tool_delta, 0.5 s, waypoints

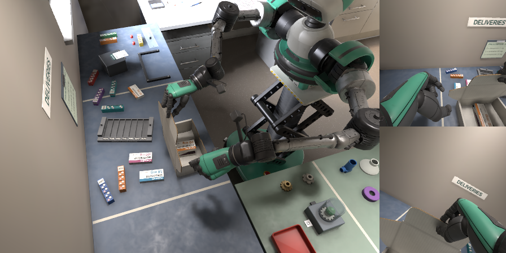R -67 663 590, -38 86 -33, -84 -47 -26, 0, tips 16 35 124, 18 50 125, 6 43 70, -10 40 61, -21 39 56. L 37 685 423, -31 80 51, 86 0 52, 22, tips 15 -21 124, 15 -72 125, 6 -43 74, -10 -40 66, -22 -39 59. Base. Camera 922, 1 78 63, 100 -1 0

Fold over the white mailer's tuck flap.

R500469495459500491500t501513496i501490496m500500495r500501496l500501497 L500500500500500500499t500500500i500500500m500500500r500500500l500500500 B500500500
